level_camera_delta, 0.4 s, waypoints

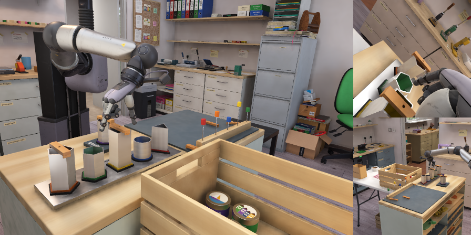R -141 207 608, 0 100 -4, -69 -3 -73, 61, tips 13 -11 103, 13 89 104, 5 37 63, -8 34 56. Base. Camera 340, 1 28 96, 100 -5 0

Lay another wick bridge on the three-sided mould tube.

R519461524500490500496t500503501i500498501m500500500r500500500 B500500500
